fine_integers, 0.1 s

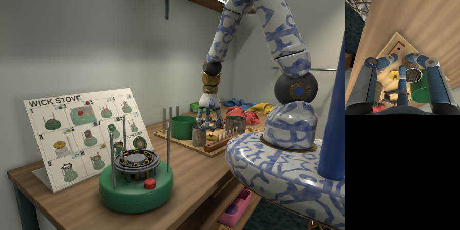R 370 -50 115, 1 1 -100, 100 7 1, 24, tips 0 -20 147, 17 10 147, -17 10 146. Base. Camera -51 717 394, 60 -76 -25, -78 -63 1
36994,-5008,11516,-21404,-22992,-258,2397,0,-2014,14695,1721,993,14668,-1747,962,14642,0,0,0

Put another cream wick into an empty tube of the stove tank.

35845,-9547,10232,-21450,-23011,-143,2354,0,-2012,14699,1726,1007,14664,-1712,970,14642,5,-3,0
